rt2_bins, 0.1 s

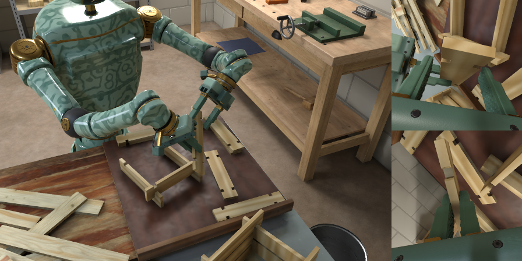R 689 -21 167, 27 54 -80, -67 -49 -56, 9. L 625 51 200, 4 -78 -63, 18 62 -76, 61. Base. Camera 1289 -551 856, -59 52 -61, 66 75 0

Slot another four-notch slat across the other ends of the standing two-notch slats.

0 128 128 128 128 128 128 255 127 131 130 128 128 128 114 128 128 128
